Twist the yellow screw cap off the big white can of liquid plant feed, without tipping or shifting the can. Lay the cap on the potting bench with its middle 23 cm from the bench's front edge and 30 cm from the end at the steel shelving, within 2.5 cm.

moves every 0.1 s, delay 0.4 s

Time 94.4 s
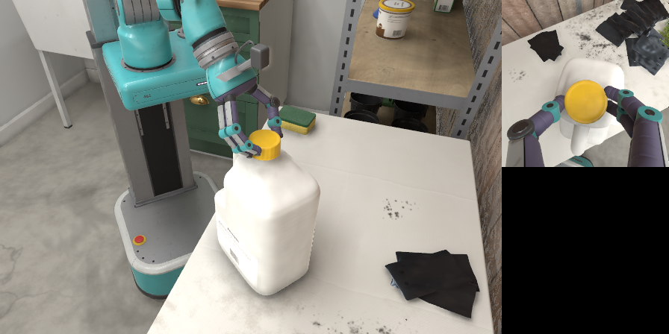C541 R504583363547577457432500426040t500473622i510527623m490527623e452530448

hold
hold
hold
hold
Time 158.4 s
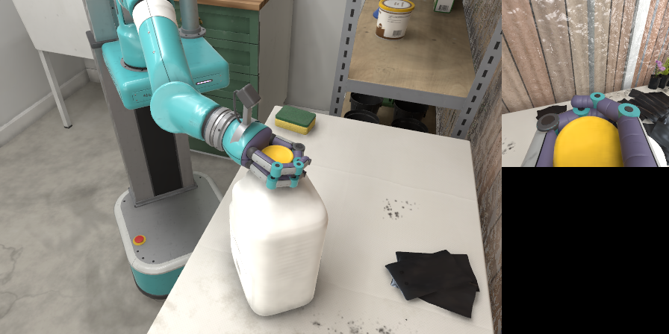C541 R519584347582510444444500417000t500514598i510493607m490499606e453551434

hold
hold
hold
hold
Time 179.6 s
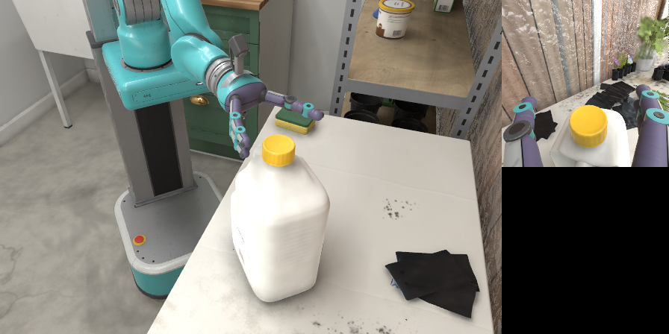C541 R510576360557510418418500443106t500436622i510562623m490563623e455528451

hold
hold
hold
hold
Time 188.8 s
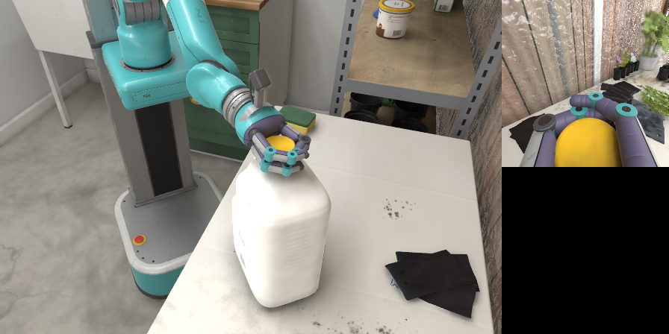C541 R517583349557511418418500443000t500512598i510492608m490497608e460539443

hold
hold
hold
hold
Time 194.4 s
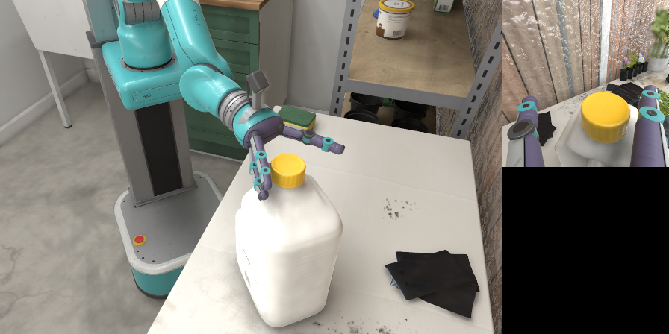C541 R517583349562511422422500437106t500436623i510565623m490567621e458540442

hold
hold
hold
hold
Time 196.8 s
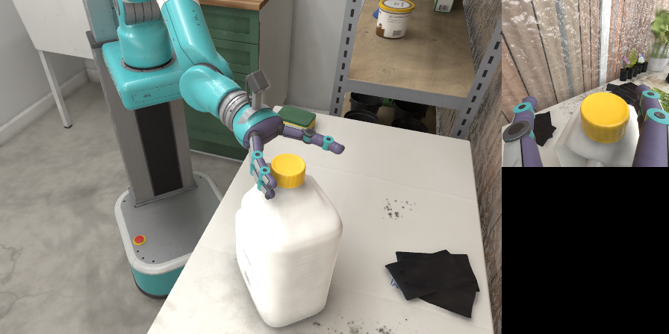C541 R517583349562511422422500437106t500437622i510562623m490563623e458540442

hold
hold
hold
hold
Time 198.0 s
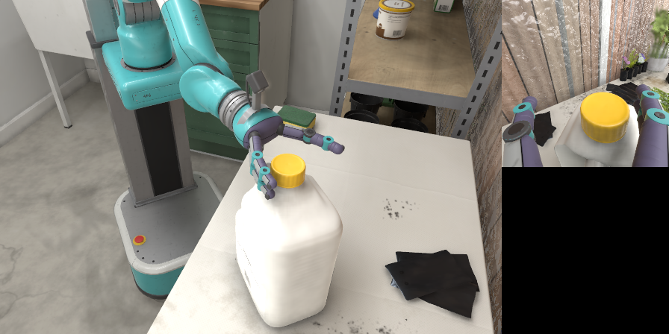C541 R517584349562511422422500437106t500437622i510562623m490563623e458540442

hold
hold
hold
hold
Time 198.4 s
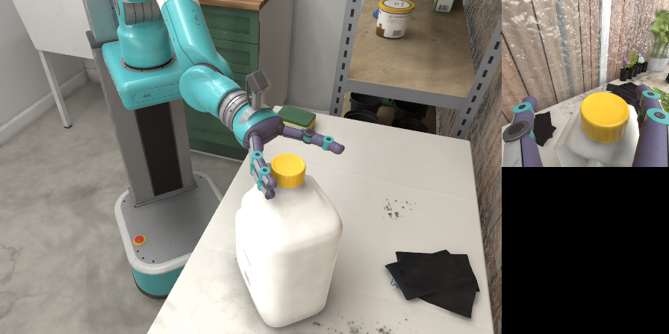C541 R517584349562511422422500437106t500437622i510562623m490563623e458540442

hold
hold
hold
hold
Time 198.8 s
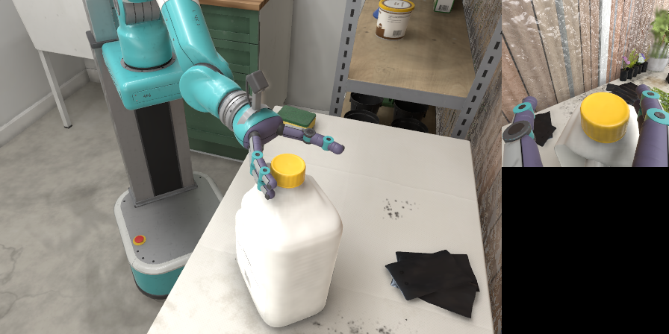C541 R517584349562511422422500437106t500437622i510562623m490563623e458540442

hold
hold
hold
hold
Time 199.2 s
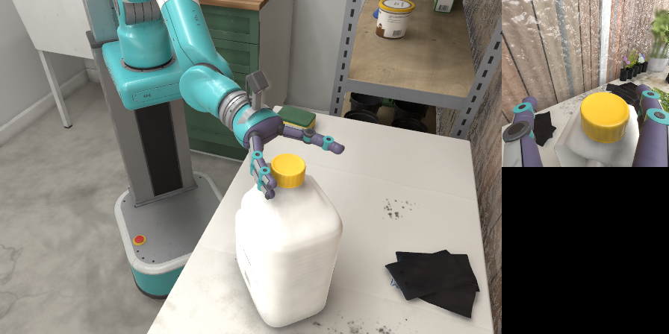C541 R517584349562511422422500437106t500437622i510562623m490563623e458540442

hold
hold
hold
hold
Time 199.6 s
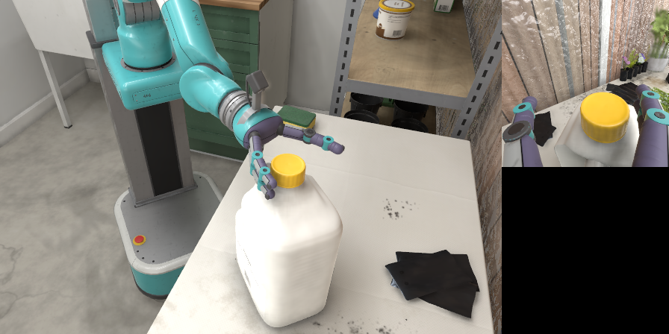C541 R517584349562511422422500437106t500437622i510562623m490563623e458540442

hold
hold
hold
hold
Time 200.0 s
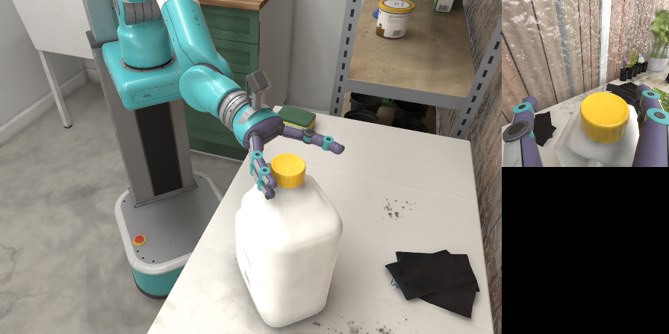C541 R517584349562511422422500437106t500437622i510562623m490563623e458540442

hold
hold
hold
hold
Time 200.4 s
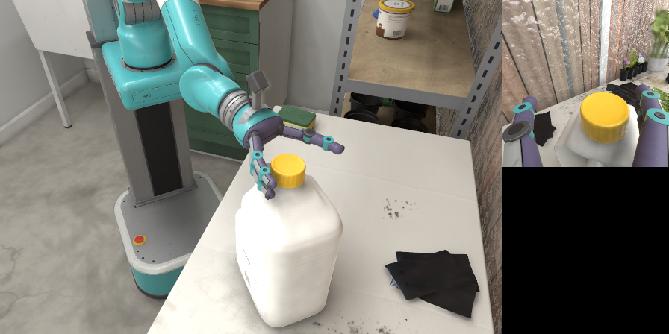C541 R517584349562511422422500437106t500437622i510562623m490563623e458540442

hold
hold
hold
R495494497t500507500i500493500m500492500
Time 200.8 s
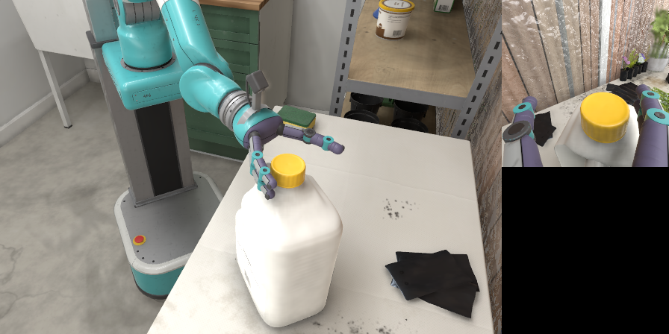C541 R517584349562511422422500437106t500437622i510562623m490563623e458540442

R491486493t500512500i500488500m500487500
R492479494503496503500t500512500i500488500m500488500
R495477498506492506500t500509500i500489500m500489500
R494479504509489509500t500507500i500489500m500488500
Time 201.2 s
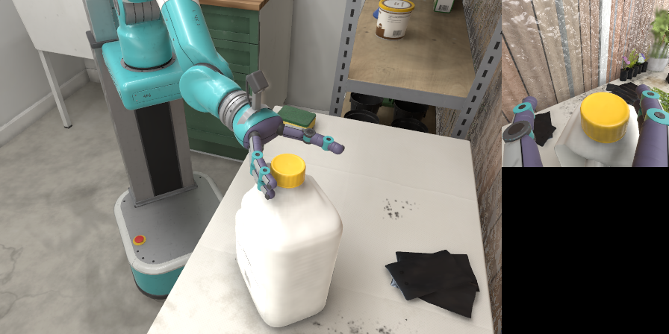C541 R517584349562511422422500437106t500437622i510562623m490563623e458540442

R493484509510488510500t500506500i500489500m500488500
R491490515511489512500t500506500i500489500m500488500
R490496520512490513500t500506500i500490500m500495500
R489499524513494514500t500507500i500496500m500495500
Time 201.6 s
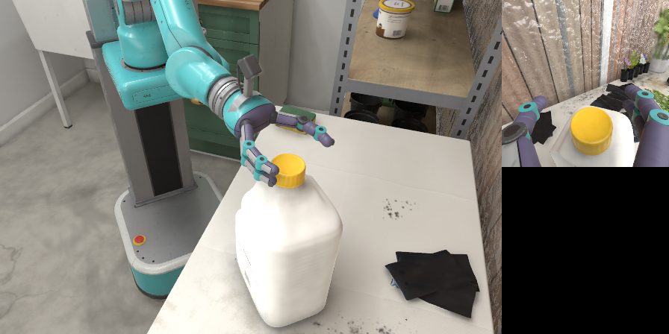C541 R515576347566516427426500433085t500450622i510549623m490549623e455537443

R488502525513498515500t500508500i500496500m500497500
R489503526513504515500t500499500i500499500m500499500
R490505525512509514500t500505499i500492499m500493499
R492507521510514511500t500500499i500499500m500499500
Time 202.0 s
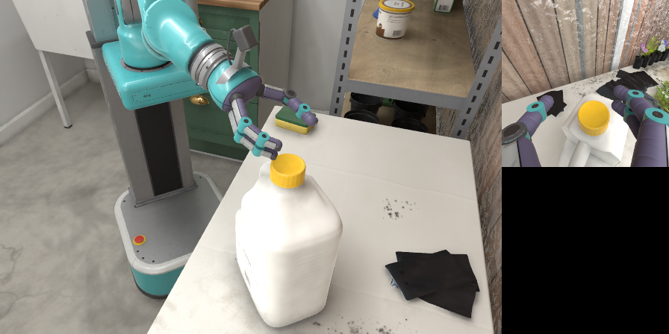C541 R512572353572537441437500422065t500457623i510536623m490536623e450531446

R493510517509516509500t500504500
R495512513508517507500t500506500i500497500m500497500
R497514510508518506500t500503500i500501500m500501500
R499516507507519505500
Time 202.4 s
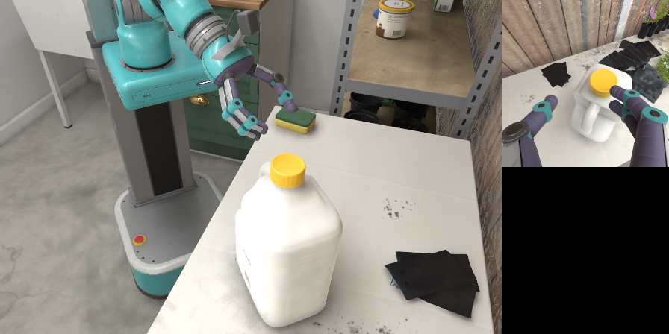C541 R507573364560560447434500425057t500461623i510533623m490533623e449523453

R499518503506519504500
R499521501506515503500
R499522501505511503500
R499518501503506502500
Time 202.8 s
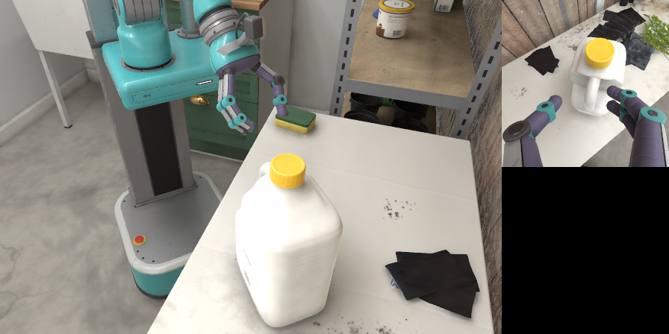C541 R504578369540572443418500443049t500467622i510530623m490531623e452520458

R499513501
hold
R500502500
hold
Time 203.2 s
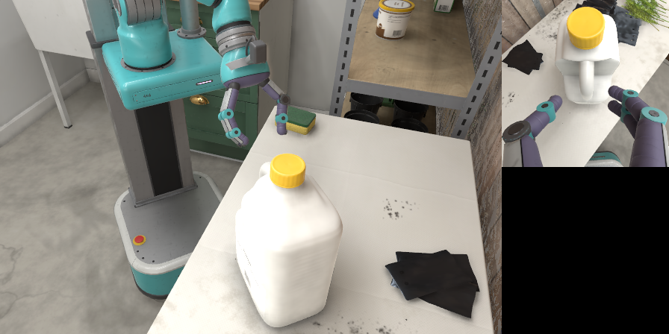C541 R504586371524578442408500462051t500466622i510532623m490532623e457523457

hold
hold
hold
hold
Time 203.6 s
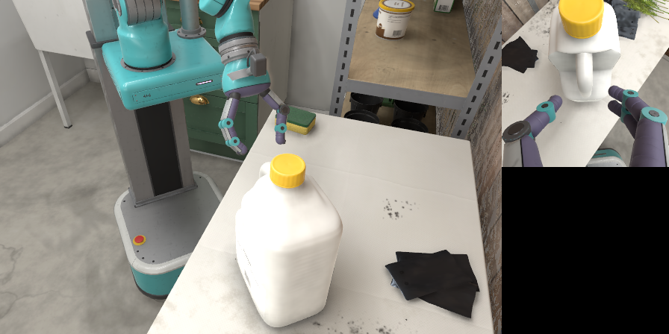C541 R503590371522579443407500463051t500466622i510532623m490532623e458524456

hold
hold
hold
hold
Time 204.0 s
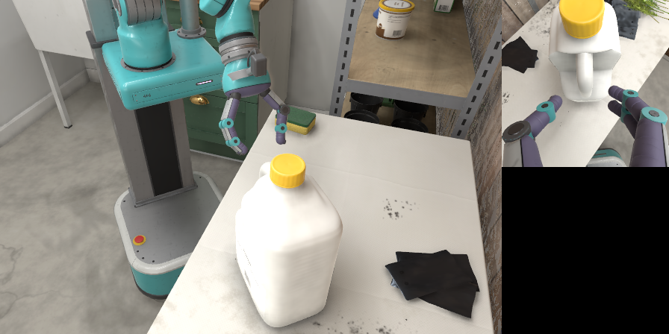C541 R504590371522579443407500463051t500466622i510532623m490532623e458524456

hold
hold
hold
hold
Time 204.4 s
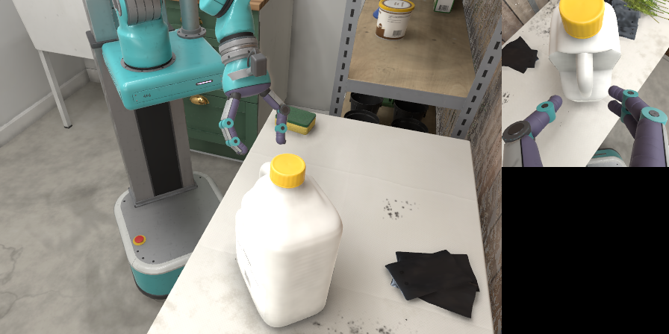C541 R504590371522579443407500463051t500466622i510532623m490532623e458524456

hold
hold
hold
hold
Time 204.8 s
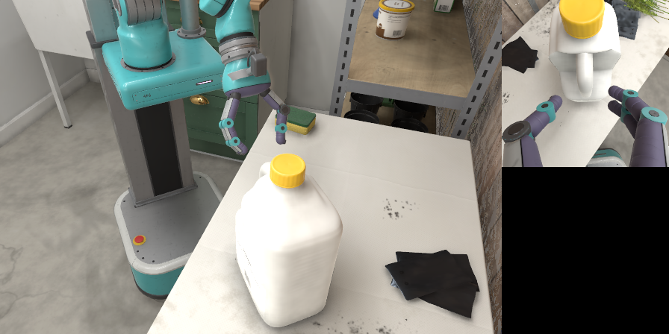C541 R504590371522579443407500463051t500466622i510532623m490532623e458524456

hold
hold
hold
hold
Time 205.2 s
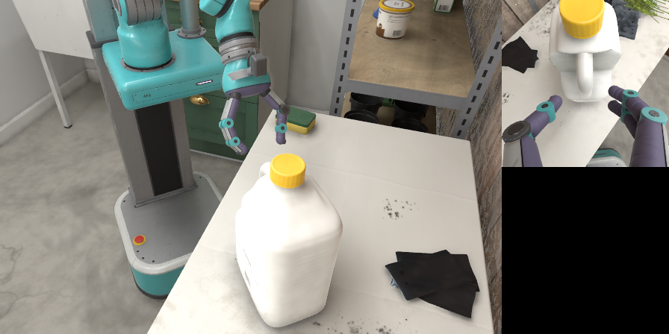C541 R504590371522579443407500463051t500466622i510532623m490532623e458524456

hold
hold
hold
hold
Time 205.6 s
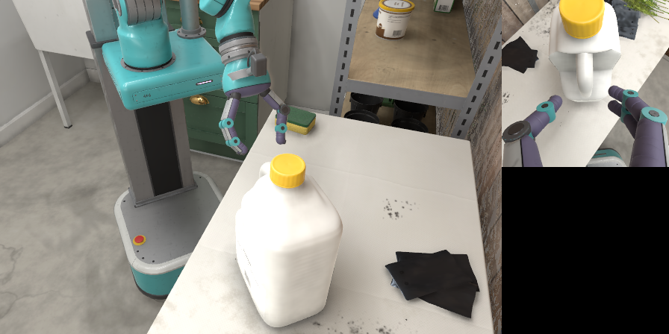C541 R504590371522579443407500463051t500466622i510532623m490532623e458524456

hold
hold
hold
hold
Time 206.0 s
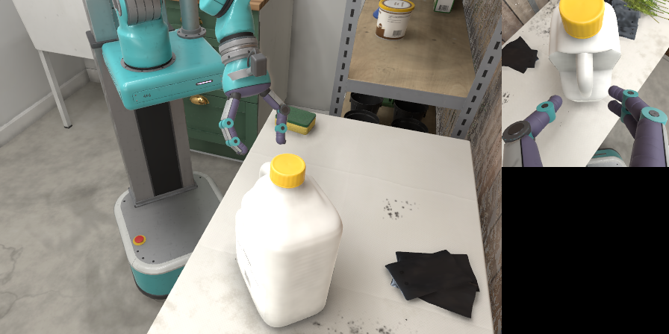C541 R504590371522579443407500463051t500466622i510532623m490532623e458524456

hold
hold
hold
hold
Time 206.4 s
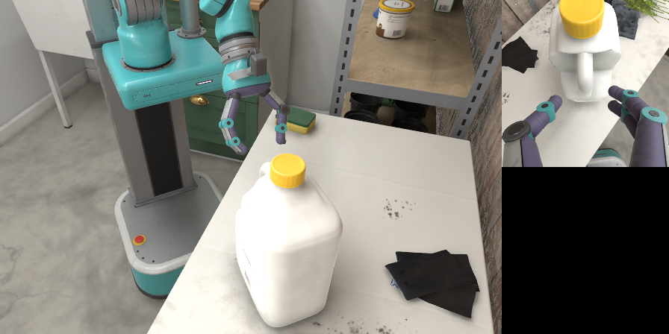C541 R504590371522579443407500463051t500466622i510532623m490532623e458524456

hold
hold
hold
hold
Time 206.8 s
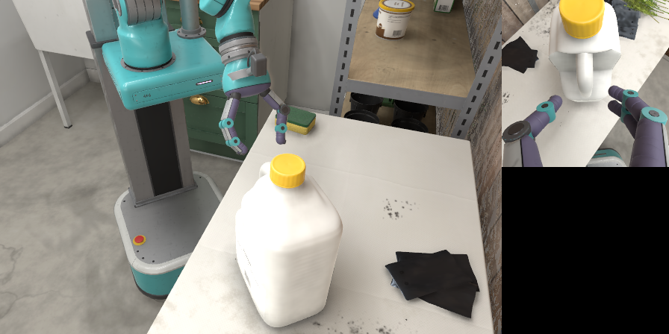C541 R504590371522579443407500463051t500466622i510532623m490532623e458524456

hold
hold
hold
hold
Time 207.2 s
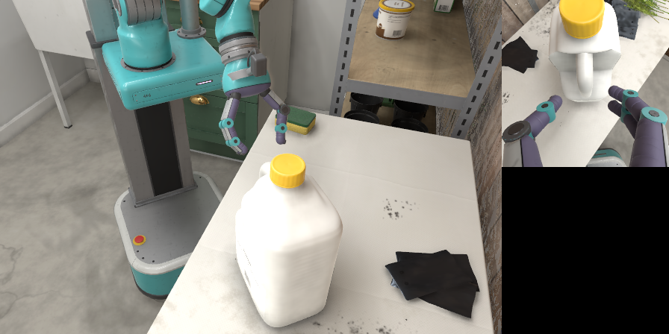C541 R504590371522579443407500463051t500466622i510532623m490532623e458524456

hold
hold
hold
hold
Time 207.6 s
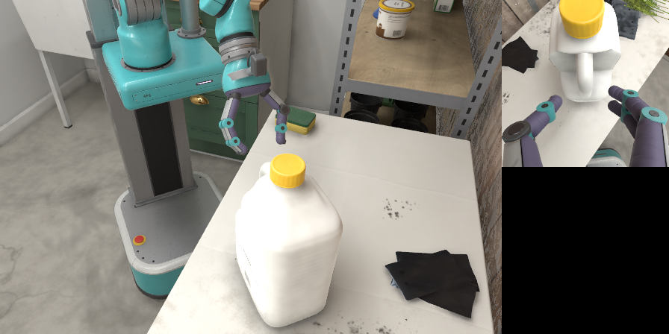C541 R504590371522579443407500463051t500466622i510532623m490532623e458524456

hold
hold
hold
hold
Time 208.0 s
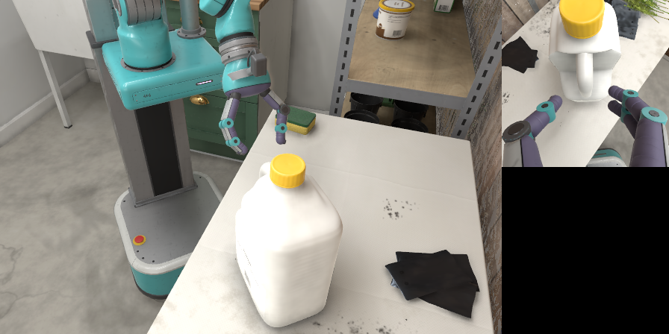C541 R504590371522579443407500463051t500466622i510532623m490532623e458524456

hold
hold
hold
hold
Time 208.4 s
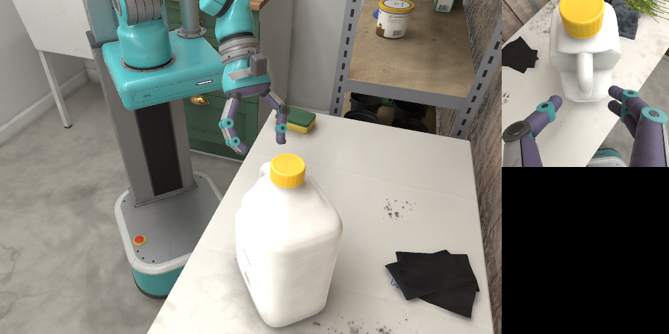C541 R504590371522579443407500463051t500466622i510532623m490532623e458524456

hold
hold
hold
hold
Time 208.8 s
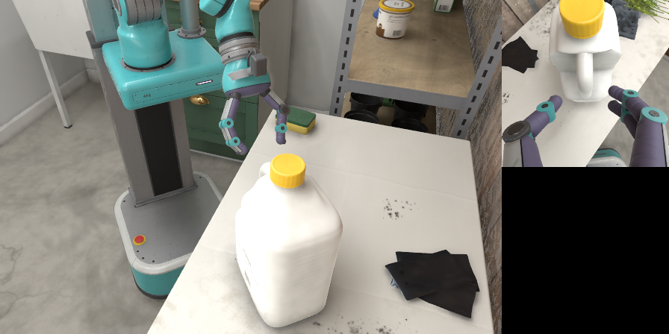C541 R504590371522579443407500463051t500466622i510532623m490532623e458524456

hold
hold
hold
hold
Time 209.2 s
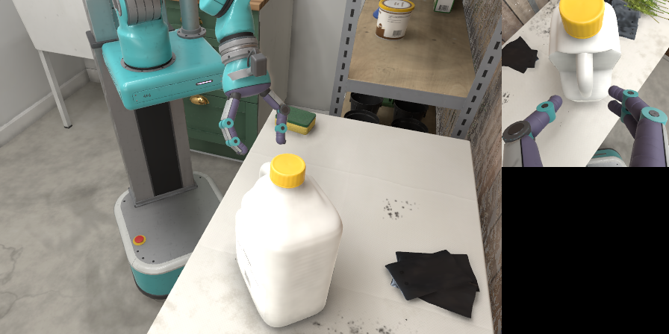C541 R504590371522579443407500463051t500466622i510532623m490532623e458524456

R501505497t500502500i500498500m500498500
R503510493t500505500i500495500m500495500
R504514489
R504516488t500501500i500499500m500499500
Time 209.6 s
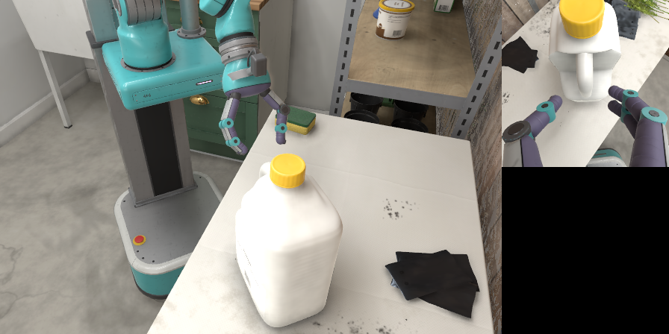C541 R504590371522579443407500463051t500466622i510532623m490532623e458524456

R503513490t500508499i500494499m500494499
R503510493t500502500i500498500m500498500
R502506496t500508499i500494499m500494499
R501503497t500498500i500501500m500500501
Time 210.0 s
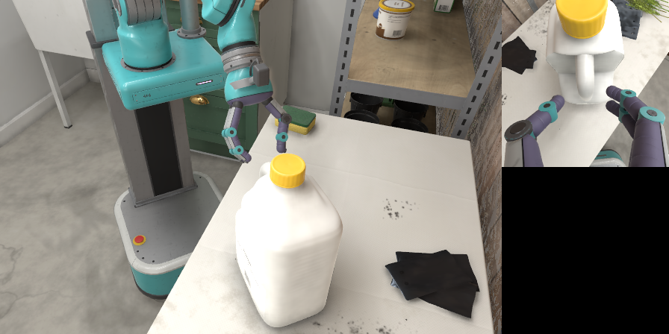C541 R505593368522579443407500464045t500470622i510529623m490529623e459527454

hold
Rt500497501
Rm500501500
hold
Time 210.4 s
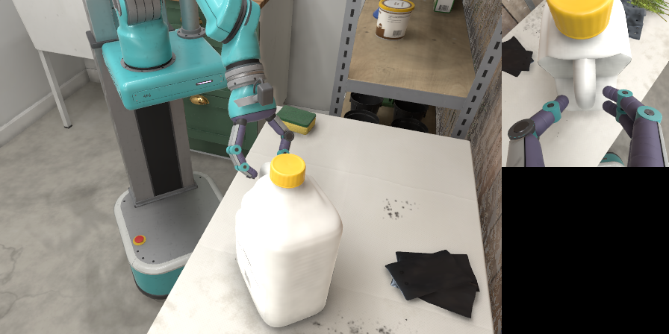C541 R506598365522579443407500463037t500474622i510525623m490526623e461531451

hold
hold
hold
hold
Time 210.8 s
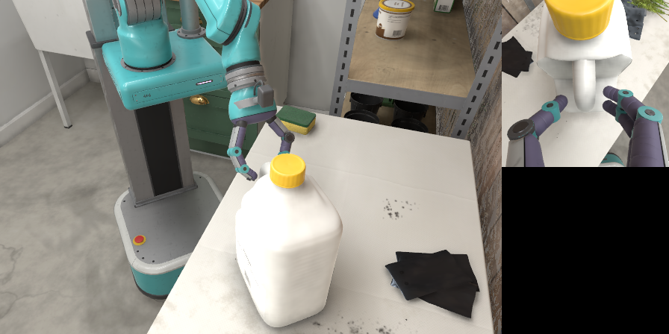C541 R506598365522579443407500463039t500473622i510526623m490526623e461532450

hold
hold
hold
hold
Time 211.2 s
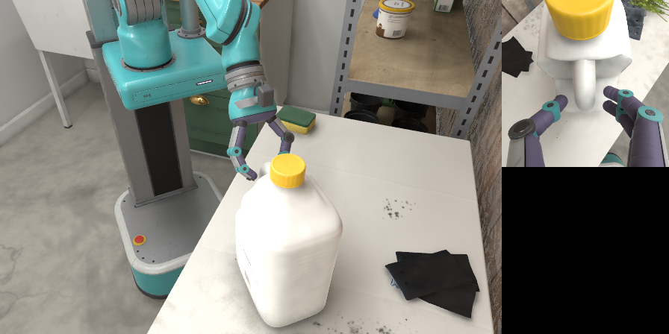C541 R506598365522579443407500463039t500473622i510526623m490527623e461532450

hold
hold
hold
hold
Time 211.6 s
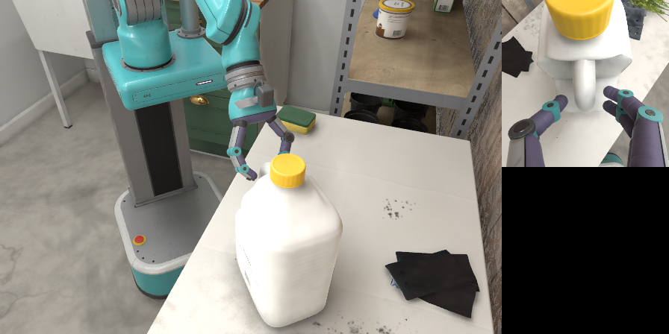C541 R506598365522579443407500463039t500473622i510526623m490527623e461532450

hold
hold
hold
hold
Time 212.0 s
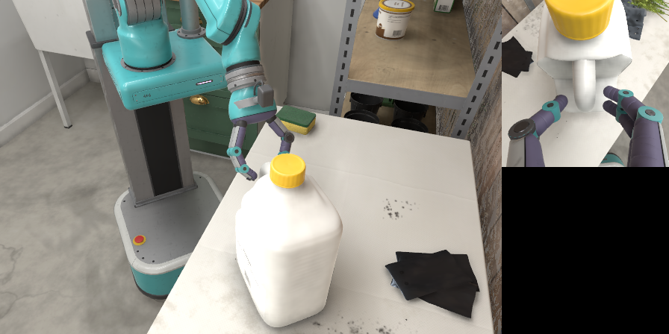C541 R506598365522579443407500463039t500473622i510526623m490527623e461532450

hold
hold
hold
hold
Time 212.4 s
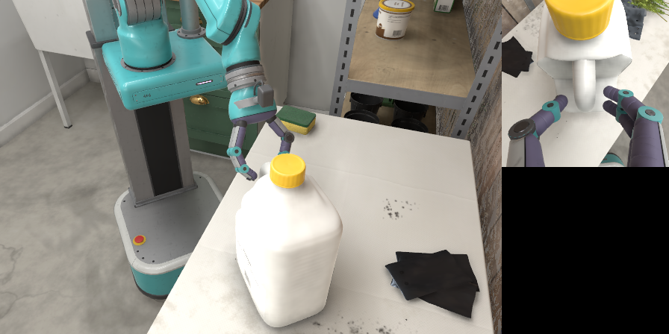C541 R506598365522579443407500463039t500473622i510526623m490527623e461532450

Rt500506500i500495500m500495500
hold
Rm500495500
Rt500506500i500496500m500495500
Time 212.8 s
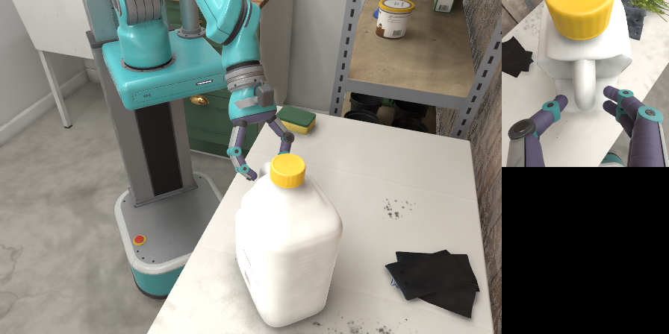C541 R506598365522579443407500463039t500473622i510526623m490527623e461532450

Rt500506500i500496500m500495500
Rt500506500i500496500m500495500
Rt500503500i500496500m500495500
Rt500500499i500496500m500495500
